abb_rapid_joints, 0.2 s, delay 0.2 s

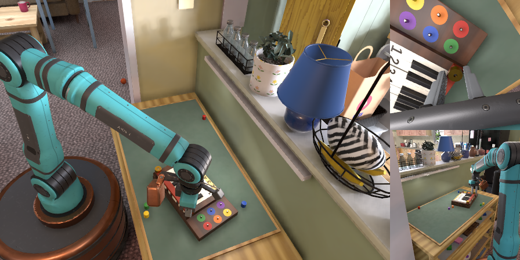R joints 5 5 108 0 67 167, 683 -50 77, 0 0 -100, 14 -99 0, 30. Camera 805 -502 863, -19 70 -68, 95 31 5
MoveAbsJ [4.6,5.1,107.6,0.1,67.1,167.3], vmax, fine, tool0;
g_MoveTo 30.5;

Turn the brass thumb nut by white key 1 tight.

MoveAbsJ [4.7,5.1,107.5,0.1,67.2,148.1], vmax, fine, tool0;
